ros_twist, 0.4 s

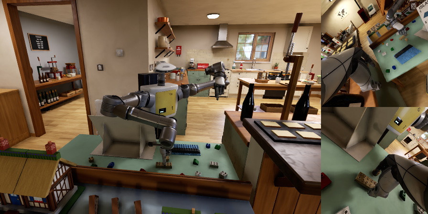R 502 -324 50, 0 0 -100, -77 64 0, 33, tips 13 17 134, 17 84 135, 7 47 80, -11 43 71. L 462 199 340, 0 0 -100, -71 71 0, 34, tips 13 -16 134, 16 -85 135, 7 -47 80, -11 -44 71. Base. Camera 1141 -847 637, -75 58 -30, 61 79 0

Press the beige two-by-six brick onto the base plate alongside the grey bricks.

right_twist: {linear: {x: 0.000, y: 0.001, z: -0.005}, angular: {x: 0.00, y: 0.00, z: 0.00}}
right_gripper: {position: 0.033}
right_thumb: {thumb_x: 0.000, thumb_y: 0.000, thumb_z: 0.000}
right_index: {index_x: 0.000, index_y: 0.000, index_z: 0.000}
right_middle: {middle_x: 0.000, middle_y: 0.000, middle_z: 0.000}
right_ring: {ring_x: 0.000, ring_y: 0.000, ring_z: 0.000}
left_twist: {linear: {x: 0.000, y: 0.000, z: 0.000}, angular: {x: 0.00, y: 0.00, z: 0.00}}
left_gripper: {position: 0.034}
left_thumb: {thumb_x: 0.000, thumb_y: 0.000, thumb_z: 0.000}
left_index: {index_x: 0.000, index_y: 0.000, index_z: 0.000}
left_middle: {middle_x: 0.000, middle_y: 0.000, middle_z: 0.000}
left_ring: {ring_x: 0.000, ring_y: 0.000, ring_z: 0.000}
cmd_vel: {linear: {x: 0.000, y: 0.000}, angular: {z: 0.000}}
